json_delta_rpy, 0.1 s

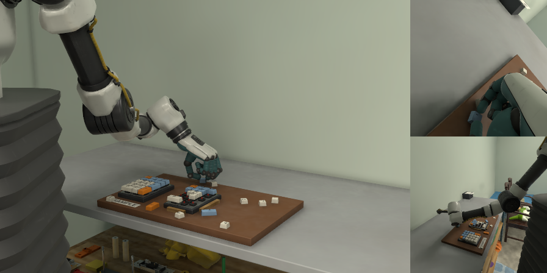R 477 -416 29, 0 0 -100, -15 -99 0, 5, tips 17 31 107, 18 58 108, 6 44 73, -10 40 65, -21 39 59. Base. Camera -940 -506 485, 97 6 -22, 6 -100 -1

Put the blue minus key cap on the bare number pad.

{"arm": {"position": {"x": -13.0, "y": -1.6, "z": 3.7}, "rotation": {"roll": 0.0, "pitch": 0.1, "yaw": 6.2}, "grip": 0.03}}
